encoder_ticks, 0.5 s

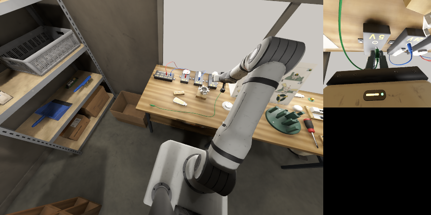R joints 9 45 98 96 18 -116, 760 -43 76, 64 21 -74, -29 96 1, 11. Torso joints 470. Base. Camera -10 171 707, 51 16 -85, 30 -95 0
2151,2564,3159,3138,2251,733,11,470,0,0,2048

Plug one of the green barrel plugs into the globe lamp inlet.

2158,2575,3159,3165,2256,699,0,470,0,0,2048
